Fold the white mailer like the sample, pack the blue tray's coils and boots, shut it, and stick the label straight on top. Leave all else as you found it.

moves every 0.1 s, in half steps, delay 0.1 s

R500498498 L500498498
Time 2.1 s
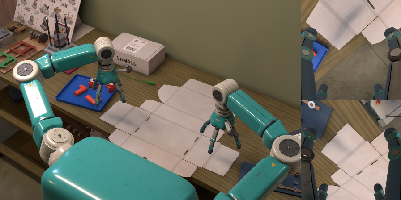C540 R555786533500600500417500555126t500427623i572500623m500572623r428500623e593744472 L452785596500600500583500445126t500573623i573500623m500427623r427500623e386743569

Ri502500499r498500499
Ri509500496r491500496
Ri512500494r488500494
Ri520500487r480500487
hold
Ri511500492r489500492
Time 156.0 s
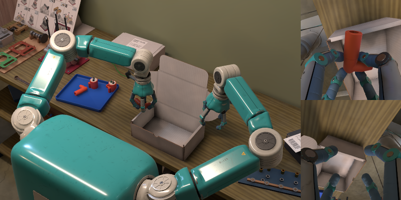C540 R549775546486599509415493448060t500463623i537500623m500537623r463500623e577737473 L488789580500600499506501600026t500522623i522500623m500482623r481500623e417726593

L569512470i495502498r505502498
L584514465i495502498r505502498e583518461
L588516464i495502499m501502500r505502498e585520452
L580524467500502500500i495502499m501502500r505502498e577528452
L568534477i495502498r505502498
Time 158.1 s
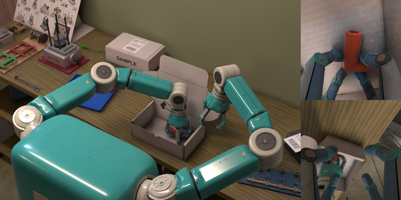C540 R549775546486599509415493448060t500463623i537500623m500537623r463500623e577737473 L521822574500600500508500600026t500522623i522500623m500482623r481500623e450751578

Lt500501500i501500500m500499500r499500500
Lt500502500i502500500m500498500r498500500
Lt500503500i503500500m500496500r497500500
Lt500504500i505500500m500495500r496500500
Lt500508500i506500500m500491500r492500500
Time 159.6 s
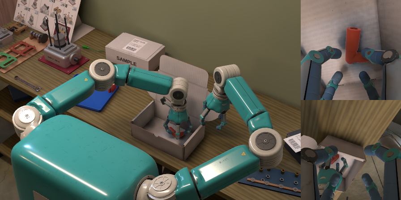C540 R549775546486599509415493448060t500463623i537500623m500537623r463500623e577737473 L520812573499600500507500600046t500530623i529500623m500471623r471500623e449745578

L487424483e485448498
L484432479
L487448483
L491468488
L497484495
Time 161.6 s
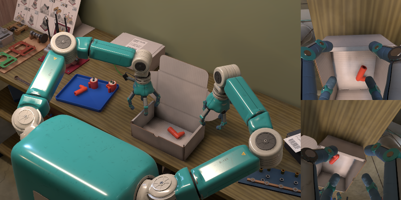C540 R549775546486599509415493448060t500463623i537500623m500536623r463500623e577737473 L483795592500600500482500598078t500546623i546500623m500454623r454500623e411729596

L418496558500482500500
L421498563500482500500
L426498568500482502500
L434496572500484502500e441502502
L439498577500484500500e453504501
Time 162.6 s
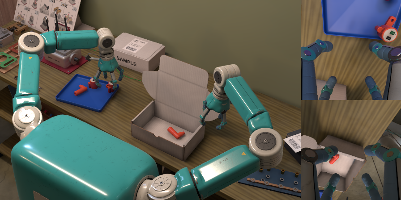C540 R549775546486599509415493448060t500463623i537500623m500537623r463500623e577737473 L447794634500600499451500587078t500546623i546500623m500454623r454500623e383733600

L448506581500480500500
L447512577500478500500
L448518571500474500500
L453522557502474500500
L459522543502478500500
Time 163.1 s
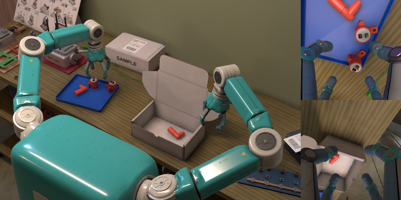C540 R549775546486599509415493448060t500463623i537500623m500537623r463500623e577737473 L434798652500600499435501576078t500546623i546500623m500454623r454500623e383738602

L468518531500482500500
L480510517500488500500
L491504506
hold
hold
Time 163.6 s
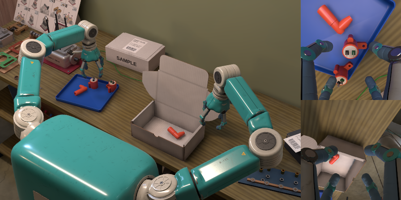C540 R549775546486599509415493448060t500463623i537500623m500537623r463500623e577737473 L428802658500600499427501568078t500546623i546500623m500454623r454500623e382742602

L500504498t500496500i496500500m500504500r504500500
L500514498t500495500i495500500m500505500r505500500
L499526496t500495500m500505500
L499534496500498500500t500495500i495500500m500505500r505500500e500510502
L497536497t500495500i495500500m500505500r505500500e500510502
L499530496t500495500i495500500m500505500r505500500e500510502
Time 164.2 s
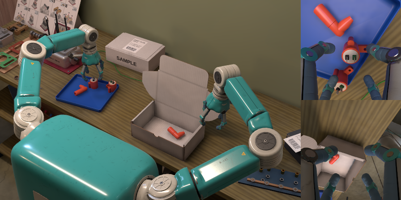C540 R549775546486599509415493448060t500463623i537500623m500537623r463500623e577737473 L428809658500600499426500567065t500539623i540500623m500460623r460500623e382744603

L499526496t500495500i495500500m500505500r505500500
L500524498t500495500i494500500m500505500r506500500
L498518499t500495500i494500500m500505500r506500500
L500512500t500495500i494500500m500505500r506500500
L500506498t500495500i494500500m500505500r506500500
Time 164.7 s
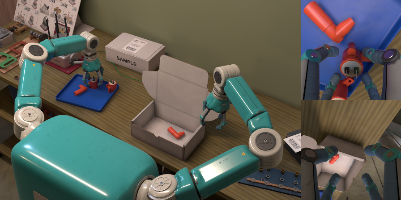C540 R549775546486599509415493448060t500463623i537500623m500537623r463500623e577737473 L428816658500600499426501567050t500531623i532500624m500467623r468500624e382747604

Lt500495500i494500500m500505500r506500500
Lt500495500i494500500m500505500r506500500
Lt500495500i494500500m500505500r506500500
Lt500495500i494500500m500505500r506500500
Lt500494500i494500500m500505500r506500500
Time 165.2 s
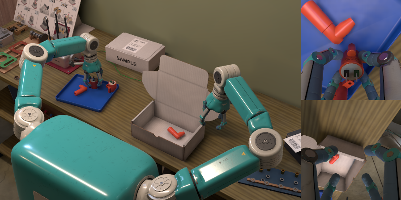C540 R549775546486599509415493448060t500463623i537500623m500536623r463500623e577737473 L428817657500600499426501568036t500524623i524500624m500474623r476500624e382747604

Lt500499500i499500500m500505500r501500500
Lt500498499i497500498m500502499r504500498
Lt500491496i487500494m500511495r514500494
Lt500484492i477500489m500520490r523500489
Lt500480490i472500485m500525487r528500485
Lm500525487
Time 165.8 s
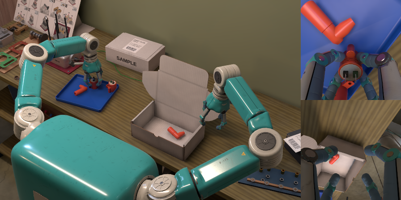C540 R549775546486599509415493448060t500463623i537500623m500536623r463500623e577737473 L428817657500600499426501567029t500521623i521500623m500478623r479500623e382747604

Lr527500485
hold
hold
L500494500
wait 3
L498486499
L498474499
L500458498500502500500
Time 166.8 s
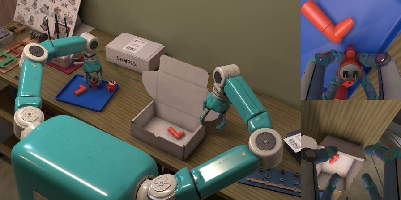C540 R549775546486599509415493448060t500463623i537500623m500537623r463500623e577737473 L428815658500600499426501567029t500521623i521500623m500478623r479500623e382746603

L500448498500506500500
L500440498502512500500
L500440494502518500500
L508448483500524500500e498472492
L519460468500526500500
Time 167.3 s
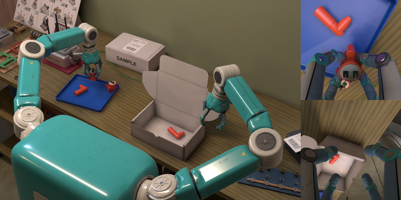C540 R549775546486599509415493448060t500463623i537500623m500537623r463500623e577737473 L428803657500600500432500573029t500521623i521500623m500478623r479500623e381742602

L532468449500524500500
L543476432500520500500
L552482419500518500500
L558484411500516500500e507478494
L559484407500516500500e513478495
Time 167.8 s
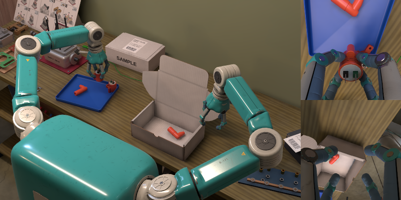C540 R549775546486599509415493448060t500463623i537500623m500537623r463500623e577737473 L440796640500600500450500587029t500521623i521500623m500478623r479500623e380734600

L559484405500516500500e519478495
L559486407498514500500e528482497
L561486406498514500500e536484497
L562486408500516500500e540484496
L560484411500516500500e546484495
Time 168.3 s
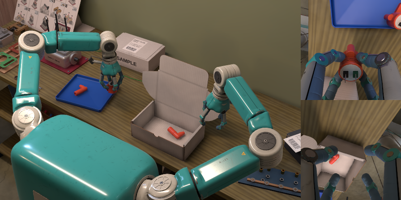C540 R549775546486599509415492448060t500463623i537500623m500537623r463500623e577737473 L457793616500600500463500593029t500521623i521500623m500478623r479500623e388729599

L562484412500516500500e554488495
L567484413500516498500e562486491
L569484415498516499500e569486487
L568484417498514500500e572488484
L560486427500514500500e568494483
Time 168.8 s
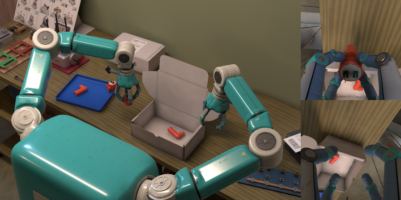C540 R549775546486599509415493448060t500463623i537500623m500537623r463500623e577737473 L475790593500600499478501597029t500521623i521500623m500478623r479500623e406725596

L552488437500512500500e557494482
L538492455500508498500
L524492471500504498500
L509494487
L501496496500502500500
